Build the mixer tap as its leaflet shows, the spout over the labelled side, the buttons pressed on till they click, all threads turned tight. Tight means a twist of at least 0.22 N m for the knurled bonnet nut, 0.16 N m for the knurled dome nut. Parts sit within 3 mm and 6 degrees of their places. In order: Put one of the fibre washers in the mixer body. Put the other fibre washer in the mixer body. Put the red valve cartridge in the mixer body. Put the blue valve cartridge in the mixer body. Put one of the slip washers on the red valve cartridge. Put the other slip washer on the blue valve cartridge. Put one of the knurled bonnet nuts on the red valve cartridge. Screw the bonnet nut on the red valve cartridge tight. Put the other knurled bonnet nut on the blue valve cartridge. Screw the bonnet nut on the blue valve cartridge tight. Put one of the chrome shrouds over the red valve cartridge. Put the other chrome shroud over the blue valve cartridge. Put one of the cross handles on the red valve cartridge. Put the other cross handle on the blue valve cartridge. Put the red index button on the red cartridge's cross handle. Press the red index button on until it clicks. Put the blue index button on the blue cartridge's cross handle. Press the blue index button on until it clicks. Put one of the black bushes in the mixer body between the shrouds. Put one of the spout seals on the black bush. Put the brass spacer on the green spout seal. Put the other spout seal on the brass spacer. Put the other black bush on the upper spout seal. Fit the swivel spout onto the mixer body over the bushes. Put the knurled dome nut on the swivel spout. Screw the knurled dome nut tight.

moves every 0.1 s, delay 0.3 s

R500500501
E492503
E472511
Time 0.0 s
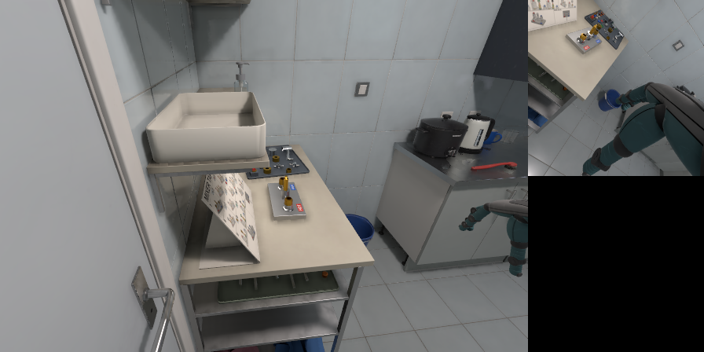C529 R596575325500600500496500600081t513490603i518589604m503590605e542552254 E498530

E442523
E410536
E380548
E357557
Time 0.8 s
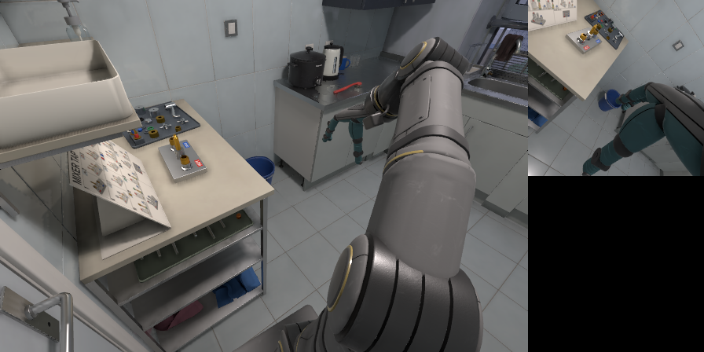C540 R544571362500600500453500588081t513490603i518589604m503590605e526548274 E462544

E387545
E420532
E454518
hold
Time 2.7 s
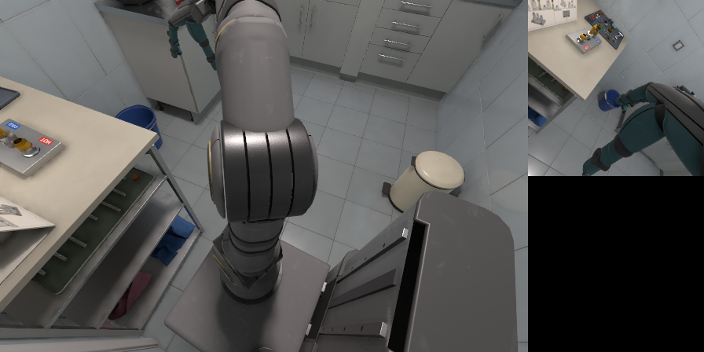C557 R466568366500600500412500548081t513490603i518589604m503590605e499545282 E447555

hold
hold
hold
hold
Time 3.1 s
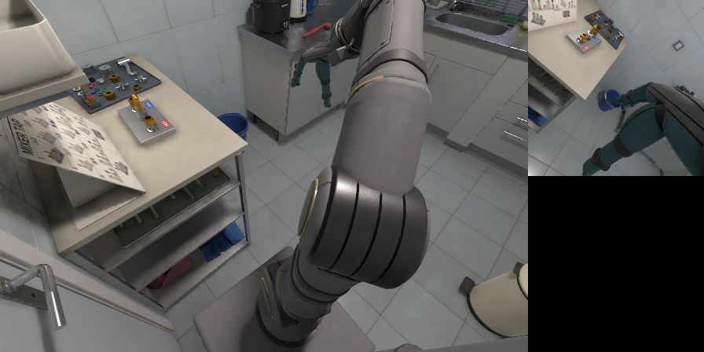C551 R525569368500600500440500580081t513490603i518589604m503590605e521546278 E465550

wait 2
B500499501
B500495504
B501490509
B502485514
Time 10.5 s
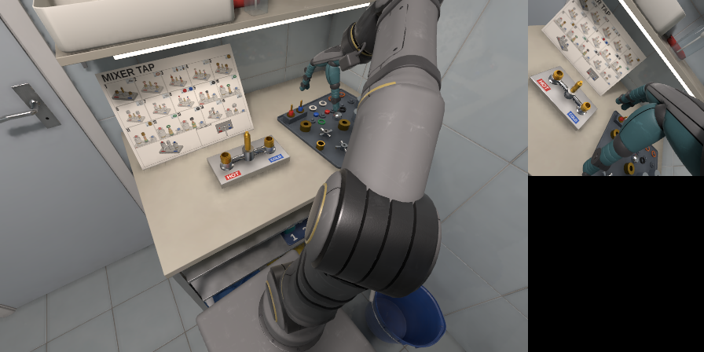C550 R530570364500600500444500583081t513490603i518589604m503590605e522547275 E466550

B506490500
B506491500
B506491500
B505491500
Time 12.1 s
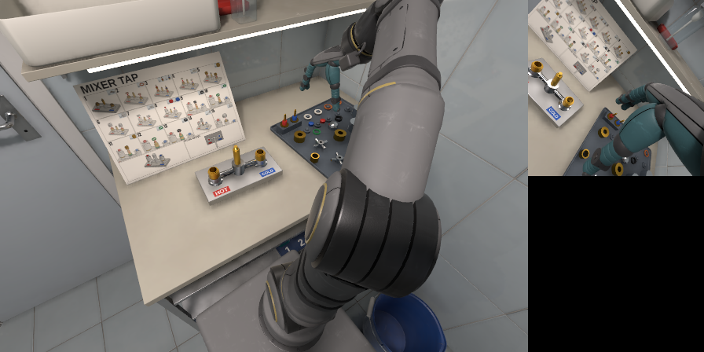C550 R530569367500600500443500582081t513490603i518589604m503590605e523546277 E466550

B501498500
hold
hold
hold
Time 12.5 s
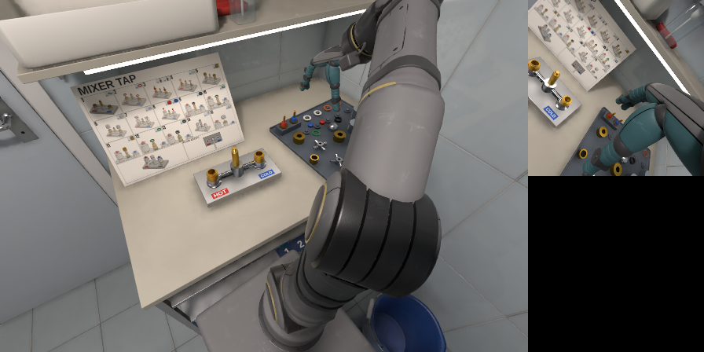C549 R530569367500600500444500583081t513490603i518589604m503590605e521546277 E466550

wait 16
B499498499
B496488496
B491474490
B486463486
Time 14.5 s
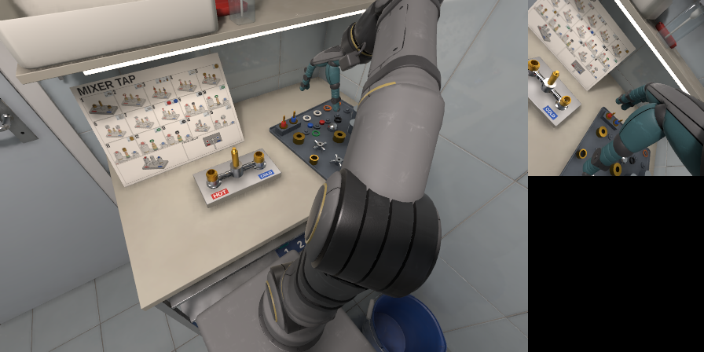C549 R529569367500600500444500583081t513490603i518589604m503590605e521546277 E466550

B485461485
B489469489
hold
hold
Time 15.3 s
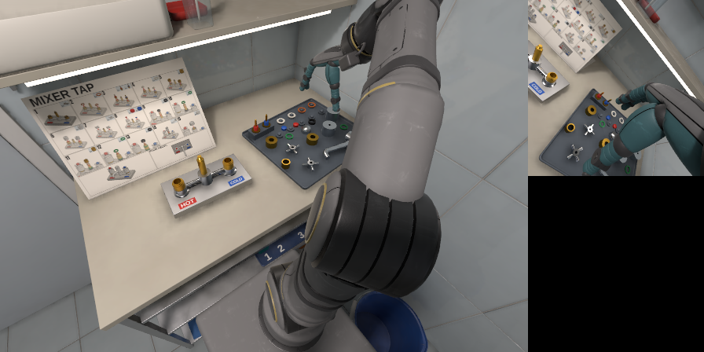C550 R528571361500600500443500582081t513490603i518589604m503590605e520548271 E466550

hold
hold
hold
Ri501500500m501500500
Ri502500500
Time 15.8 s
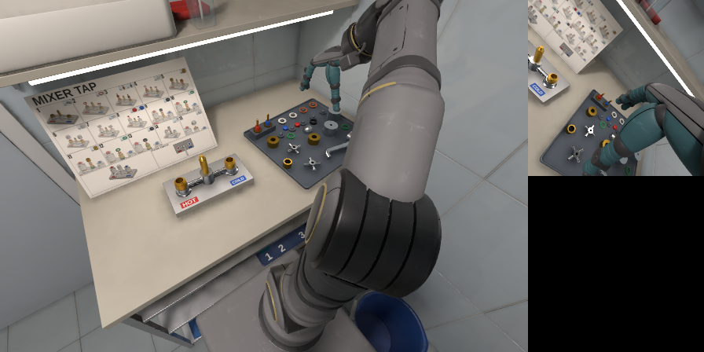C549 R528568366500600500444500583081t513490603i519589604m504590605e519545276 E466550

Rm502500500
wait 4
R502505502t500502501i500495501m500497500
R505511504500499500500t500508501i500489501m500492500
R510521506t500512501i500486501m500488500
R515530509500499500500t500512501i500488500m500488500
R520541511500498500500i500489500m500488500
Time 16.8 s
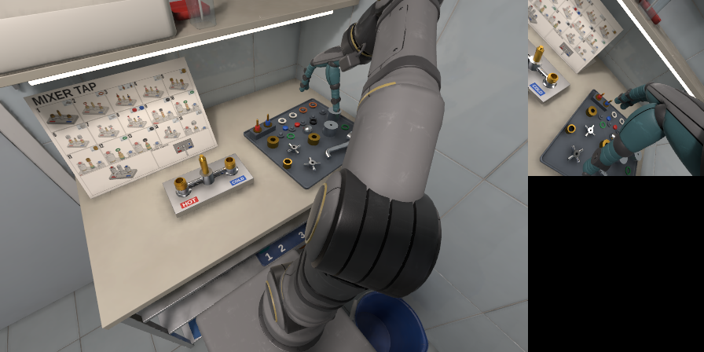C549 R528569366500600500444500583081t513491604i520584605m505587605e519545276 E466550

R523550513t500506499i500489500m500488500
R526556514500498500500t500503498i500489500m500488500
R527560515500498500500t500506499i500488500m500488500
R527562515t500510500i500494500m500488500
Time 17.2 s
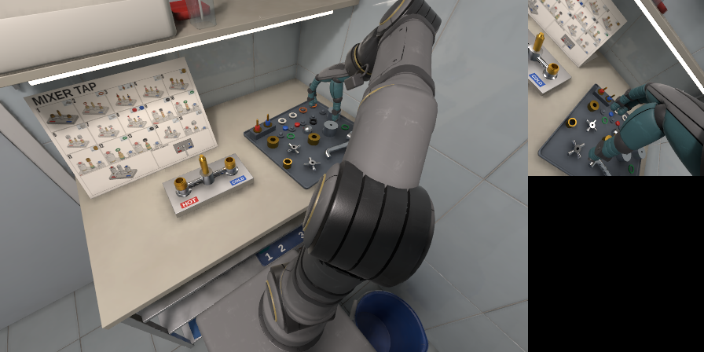C549 R534581369500600500442500581054t513504605i520569606m505572605e519545280 E466550

R526564514500498499500t500511500i500494500m500495500
R525564513500498499500t500511500m500495500
R523564513i500499500m500499500
R519561511500499500500t500506499i500494499m500494499
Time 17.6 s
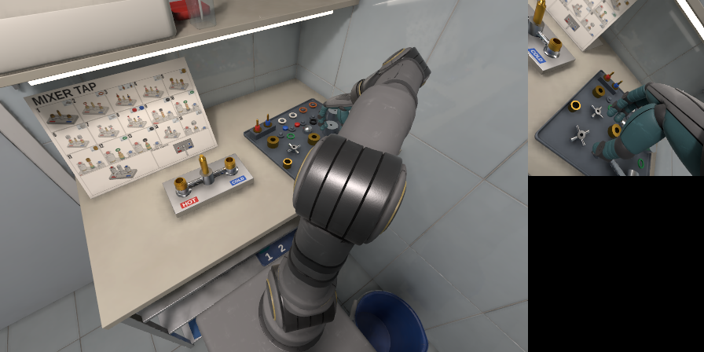C549 R543601374499600500440500580033t513513605i520559606m505558605e517546291 E466550

R516557509500499500500t500501500i500499500m500498500
R511549506t500502500i500498500
R507541504t501511498i500496499m500496499
R503530502t500502500i500501500m500501500
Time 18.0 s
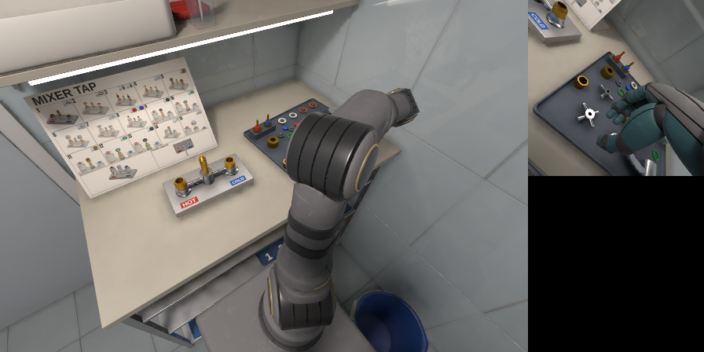C549 R550622377500600500439500579021t513521604i520554605m505555605e518550305 E466550

R501521501t500501500
R500512500t499497501
hold
hold
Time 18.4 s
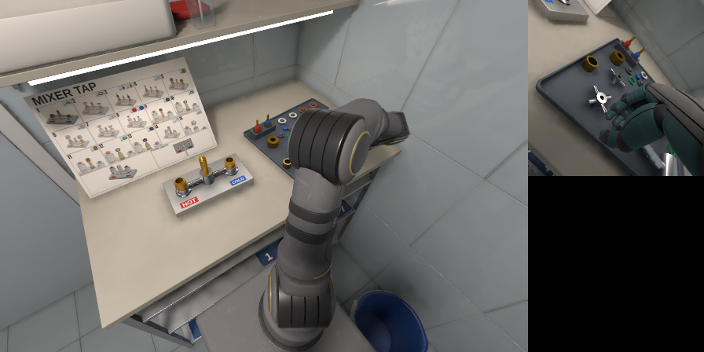C549 R552633378500600500439500579017t513525604i520554605m505554605e519553311 E466550

hold
R500500501500499500500
hold
hold
hold
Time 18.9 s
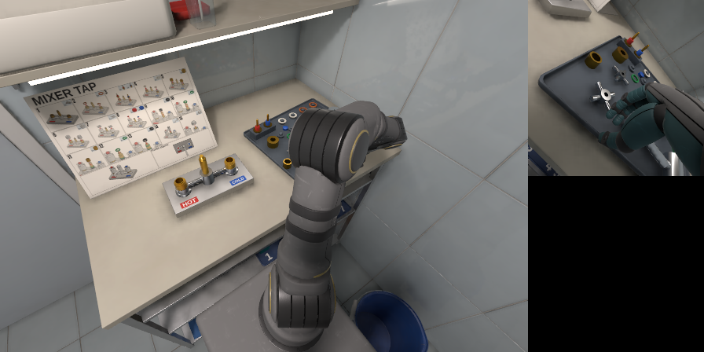C549 R552635378500600500439500579020t513523605i520555605m505556605e519553312 E466550

R500502500
R500504499
R500509499500500499500
R499512500
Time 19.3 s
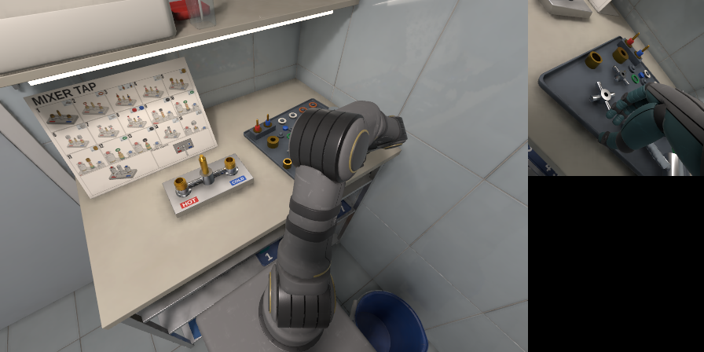C549 R552635378500600500438500578020t513523605i520555605m505556605e519553312 E466550

R499515500
R499515500
R500513500
R500510501
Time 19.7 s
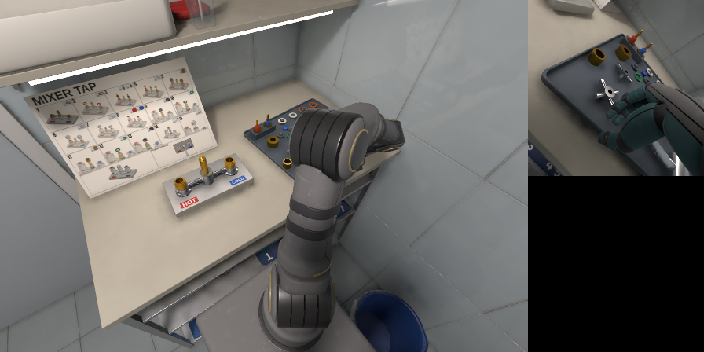C549 R552639378500600500438500578020t513523605i520555605m505556605e520554313 E466550

R500506501
hold
hold
hold
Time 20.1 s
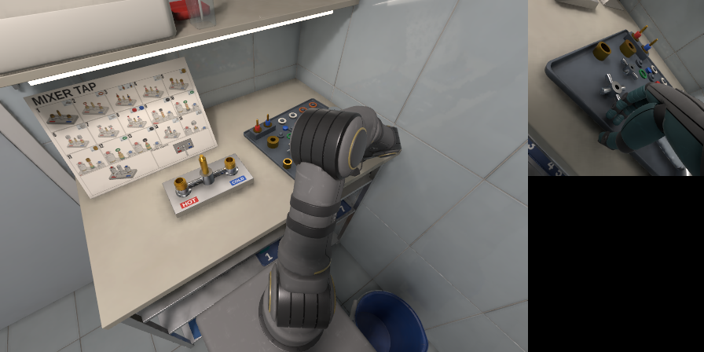C549 R552642378500600500438500578020t513523605i520555605m505556605e520555315 E466550

Rt500506500i500495500m500495500
hold
Ri500495500m500495500
Rt500505500i500494500m500495500
Rt500505500i500494500m500495500
Ri500494500m500495500
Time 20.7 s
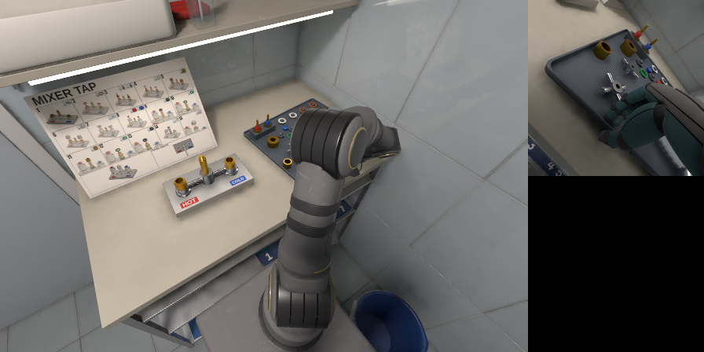C549 R552642378500600500438500578012t513528605i520552606m505552605e520555315 E466550

Rt500505500i500493500m500495500
Rt500501500i500496500
Rt501508497i499496498m500497498
Rt502516493i498493496m499494496
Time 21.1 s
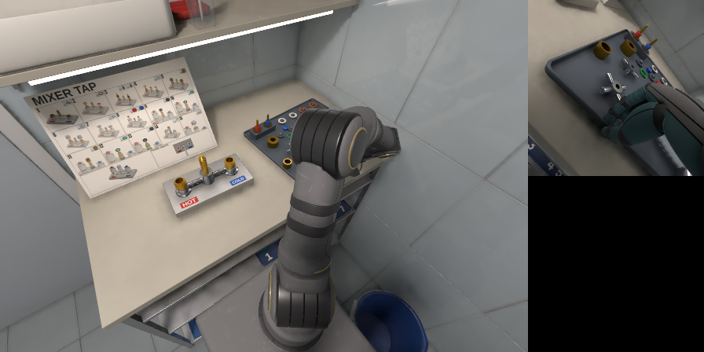C549 R552642378500600500438500578002t513532605i520546606m505547606e520555315 E466550

Rt502521490i497490495m499492494
Rt502520491m499492495
R500500498i497489496m499491496
R501500495m499491496
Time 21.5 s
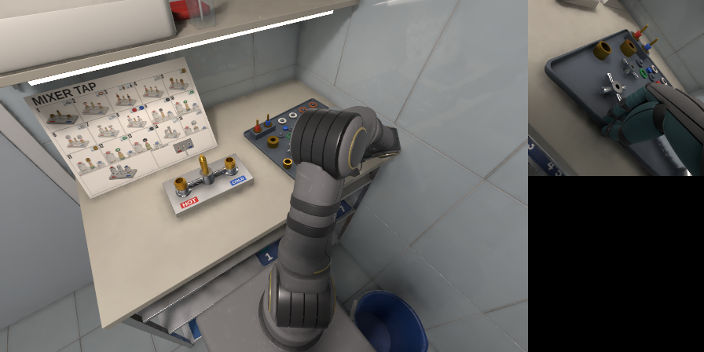C549 R552642378500600500438500578000t513533604i520545606m505545605e520555315 E466550

R502500490
R504501486500500500500
R505501482
R506501478
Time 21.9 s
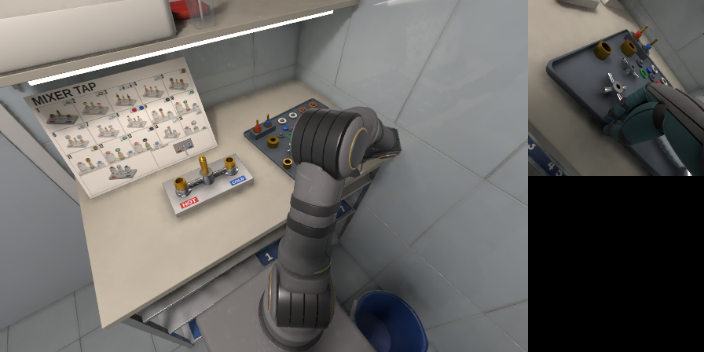C549 R552642377500600500438500578000t512534604i519545606m504546605e520555314 E466550

R507501474
R508501471
R509501468
R509501467
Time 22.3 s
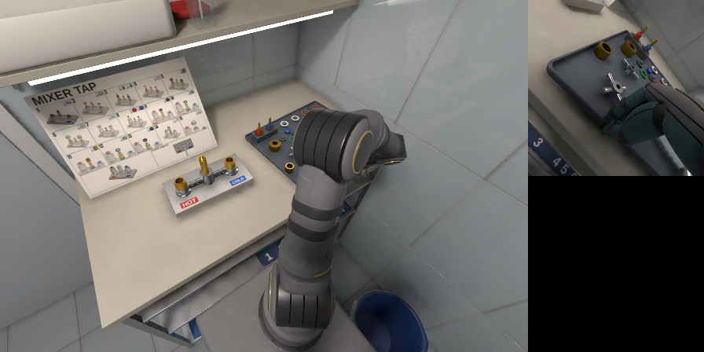C549 R554642371500600501438500578000t512534604i519545606m504545605e521553311 E466550

R509501466
R509500466
R509501466
R509501468
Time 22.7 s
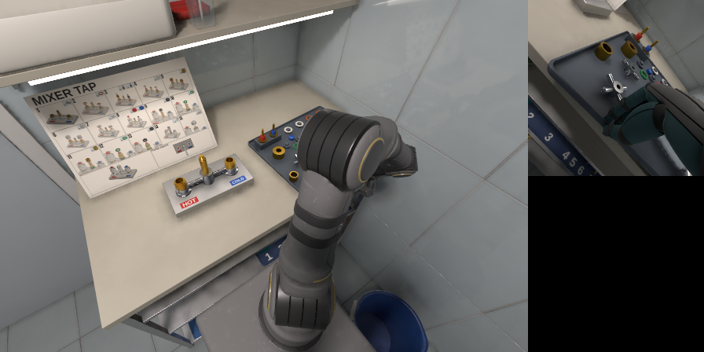C549 R556642361500600501438499578000t512534604i519545606m504545605e522551306 E466550

R508501470
R507500473
R506501477
R505501482
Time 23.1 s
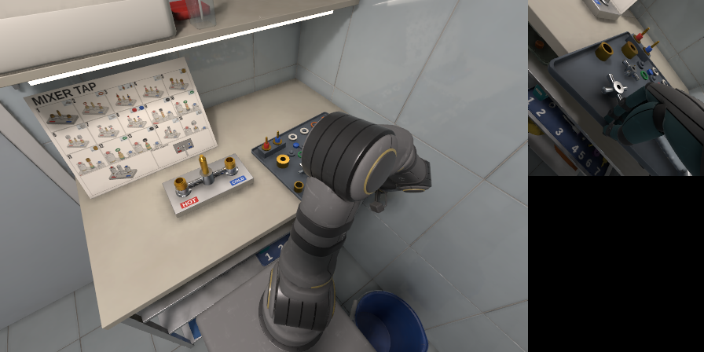C549 R559642350500600501438499578000t512534604i519545606m504545605e523549301 E466550

R504501485
R504500487
R503500490
R502501493
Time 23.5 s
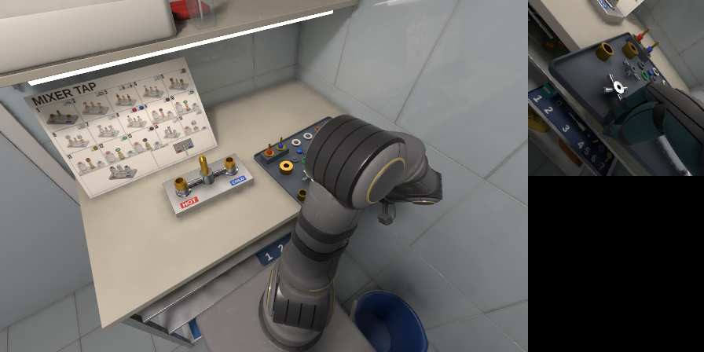C549 R561642344500600501438499578000t512534604i519545606m504545605e523548299 E466550

Rt502518493i498488495
hold
hold
hold
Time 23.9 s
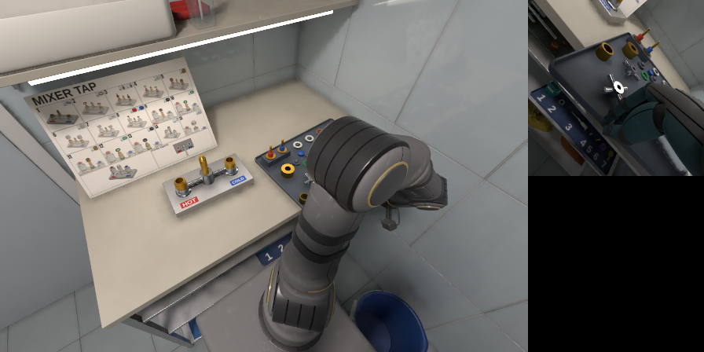C549 R561642342500600501438500578000t512534604i520545606m504545605e523548298 E466550

R500500500500500500500
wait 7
Rt502518492
Rt501509497i498494498m500496498
Rt500499500i500501500m500501500
R500500499
Rt500498500i500502500m500502500
Rt500498500i500502500m500502500
Rt500497500i500503500m500503500
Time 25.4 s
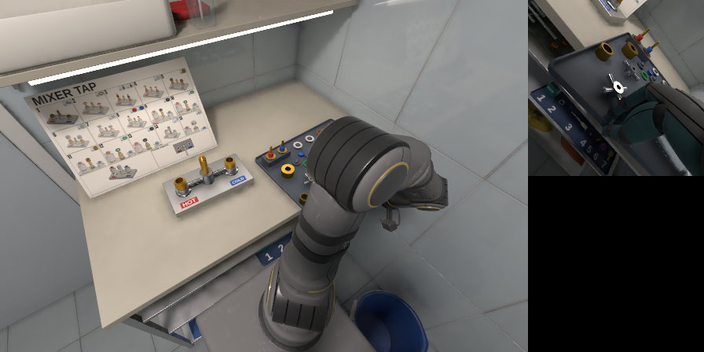C549 R561642341500600501438499578002t513532605i521546606m504547606e523548298 E466550

Rt500492500i501512500m500509500
Rt500487500i499516499m500513500
Rt500483500i499519498m501517500
Rt500486500i498519497
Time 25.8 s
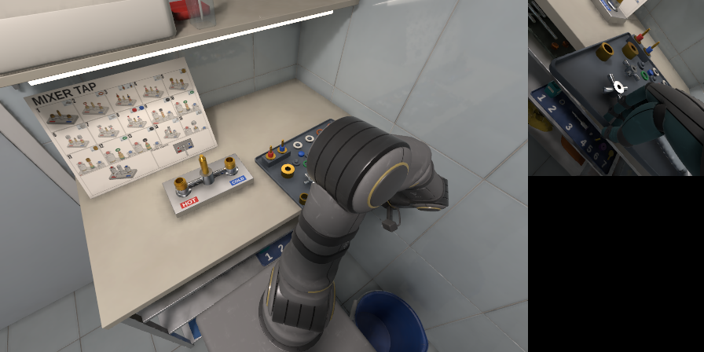C549 R562642341500600501438499578009t512529605i521550606m504550606e523548298 E466550

Ri499507500
Ri500501501m500504500
Ri501496502
hold
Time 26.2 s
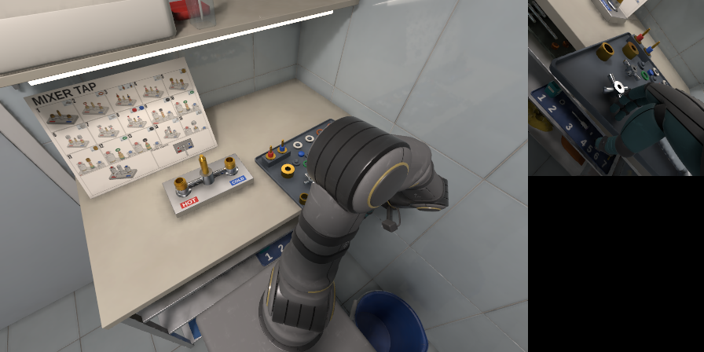C549 R561642341500600501438499578043t512513605i519571604m505566606e523548298 E466550

Ri500498500
Rm500499500
R500497501
R500491501
R499483505500503500500
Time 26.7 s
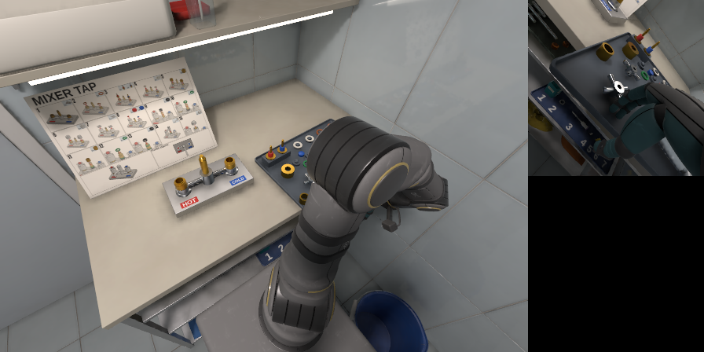C549 R561642341500600501438499578044t512511605i520567605m505568606e523548298 E466550

R498476512500506500500
R496474525500511500500
R495474540500515500500
R493478554500519500500
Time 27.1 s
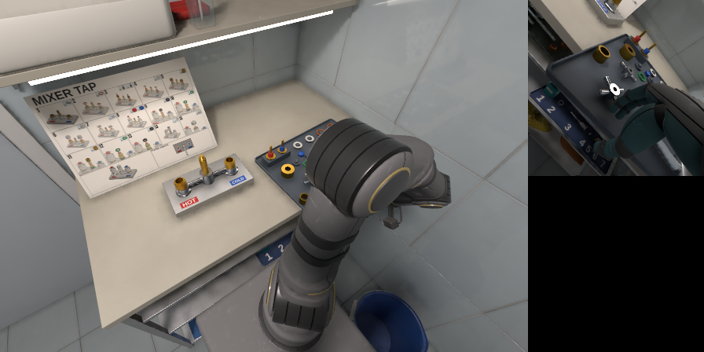C549 R561638342500600501440500580043t512511605i520567605m505567606e522547294 E466550

R492481564500521500500
R491485570500522500500
R491488573500523500500
R490491574500523500500
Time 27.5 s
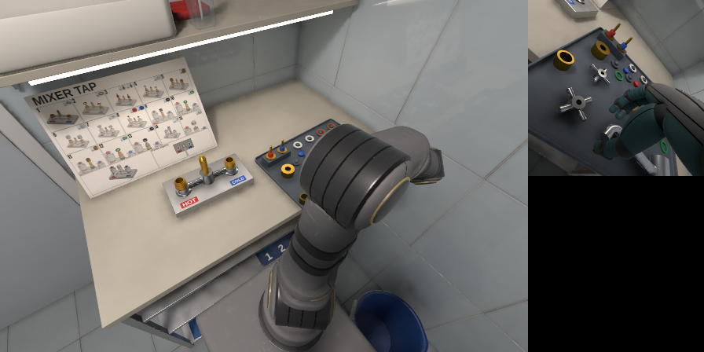C549 R560630358500600500456500590043t512511605i520567605m505567606e520546293 E466550

R490494574501523500500
R490497574501523499500
R490499575501523499500
R491502575501523499500
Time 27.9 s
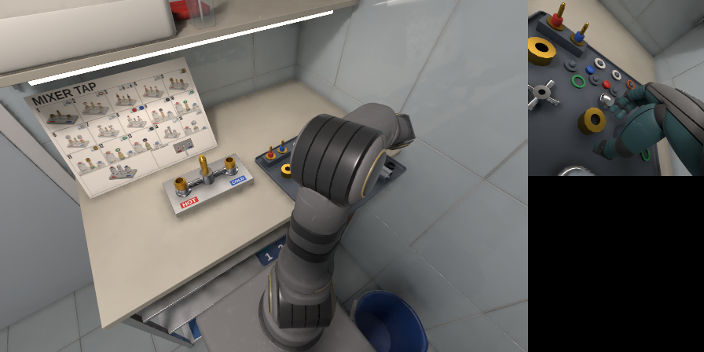C549 R557627381500600499481501598043t512511605i520567605m505567606e518549303 E466550

R491504574501523499500
R491507570501522500500
R492510564501521500500
R493514552501518500500
